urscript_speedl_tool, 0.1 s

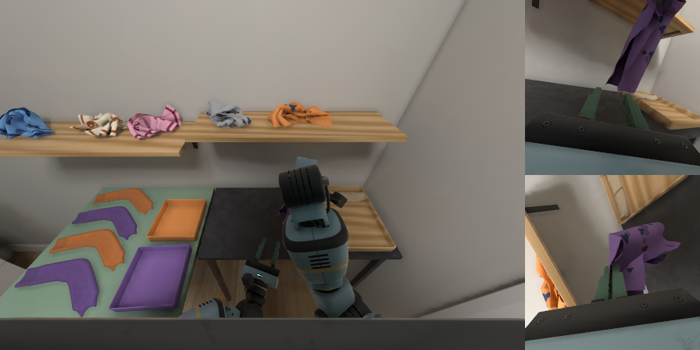R 117 354 375, 23 62 75, -19 79 -59, 3. L 29 588 294, 33 -19 92, 94 -3 -34, 40. Base. Head 0 42. Camera 679, 0 67 74, 100 0 0

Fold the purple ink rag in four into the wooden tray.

speedl(in_tool([0.004, -0.001, -0.004, 0.00, 0.04, -0.01]), a=5) # right
rq_move(246) # right
speedl(in_tool([-0.012, 0.003, 0.007, -0.03, 0.04, 0.11]), a=5) # left
rq_move(163) # left
set_base([0.000, 0.000, 0.00])
set_head([0.00, 0.00])
